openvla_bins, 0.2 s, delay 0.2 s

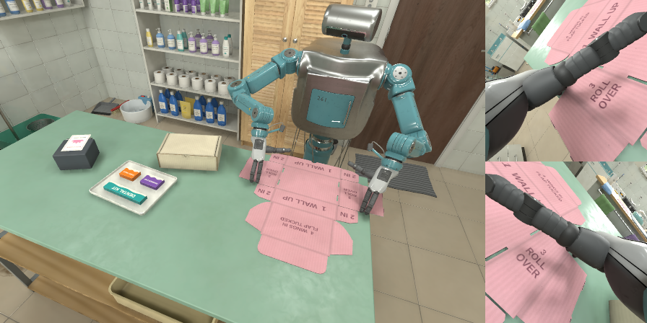R 64 34 1021, -3 74 67, -20 65 -73, 90, tips 122 2 32, 22 106 124, -2 106 126. L 455 139 912, 1 75 67, 58 -55 60, 88, tips 122 -1 32, 22 -105 125, 5 -103 126. Base. Camera 1465, 3 -78 -63

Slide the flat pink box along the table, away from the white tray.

136 115 144 129 118 120 225 128 128 128 128 128 128 135 134 127 142 116 143 128 141 137 244 128 128 128 128 128 128 128 125 128 128 128 128
